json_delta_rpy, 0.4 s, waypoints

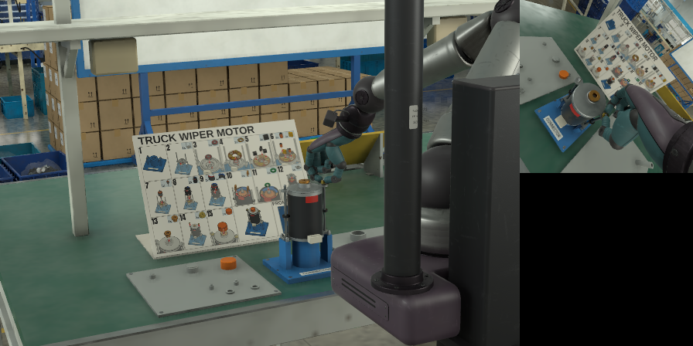R 564 -31 179, 1 1 -100, 91 41 1, 0, tips 17 36 106, 18 57 107, 7 44 70, -10 40 62, -21 39 56. Base. Camera -1074 771 662, 90 -36 -24, -38 -93 -3

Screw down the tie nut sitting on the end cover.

{"arm": {"position": {"x": -2.5, "y": 0.5, "z": -1.4}, "rotation": {"roll": -0.2, "pitch": -0.3, "yaw": -32.2}, "thumb": {"thumb_x": 2.0, "thumb_y": 13.9, "thumb_z": -8.0}, "index": {"index_x": 3.0, "index_y": -14.5, "index_z": -8.5}, "middle": {"middle_x": 0.0, "middle_y": 1.0, "middle_z": -3.4}, "ring": {"ring_x": -0.5, "ring_y": 1.2, "ring_z": -3.1}, "little": {"little_x": -0.5, "little_y": 1.8, "little_z": -3.1}}, "base": {"forward": 0.1, "left": -0.2, "turn_left": 0.0}}
